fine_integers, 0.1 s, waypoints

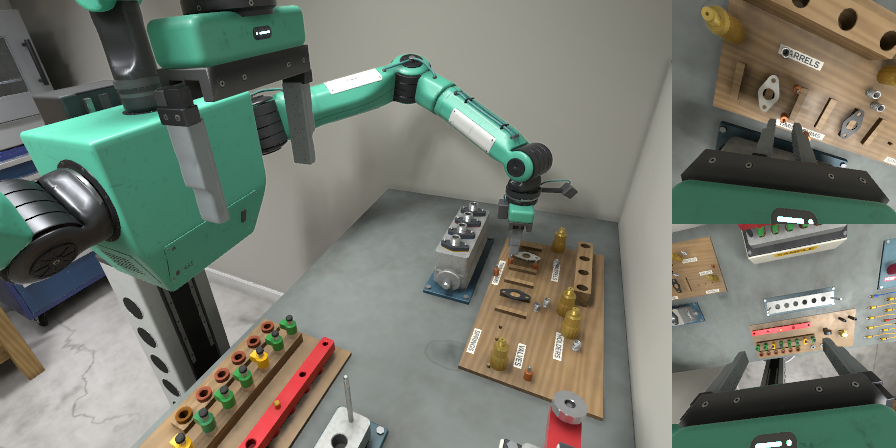R 465 -187 475, 0 0 -100, 0 -100 0, 110. L 630 422 65, 0 0 -100, 16 -99 0, 24. Base. Camera 674 -411 592, -47 73 -50, 87 49 -9
46451,-18659,47456,-31413,1,29,11000,63015,42222,6498,-31310,-2513,35,2417,0,0,0

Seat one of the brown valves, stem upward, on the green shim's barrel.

46469,-18659,47448,-31408,0,18,11000,63015,42222,4498,-31310,-2506,58,2417,63,-37,-2
